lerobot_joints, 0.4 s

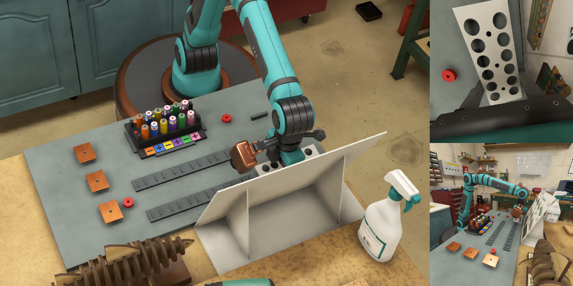R joints -2 17 86 0 80 80, 811 24 33, -5 -1 -100, 98 21 -5, 73. Base. Camera 1774 -478 1411, -61 20 -77, 26 96 5
{"j1.pos": -2.0, "j2.pos": 16.5, "j3.pos": 86.2, "j4.pos": -0.4, "j5.pos": 79.7, "j6.pos": 80.2, "grip.pos": 67, "forward.pos": 0.0, "left.pos": 0.0, "turn_left.pos": 0.0}

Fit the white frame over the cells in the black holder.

{"j1.pos": -1.4, "j2.pos": 15.5, "j3.pos": 85.2, "j4.pos": -0.5, "j5.pos": 81.4, "j6.pos": 79.6, "grip.pos": 63, "forward.pos": -0.1, "left.pos": 0.0, "turn_left.pos": 0.0}
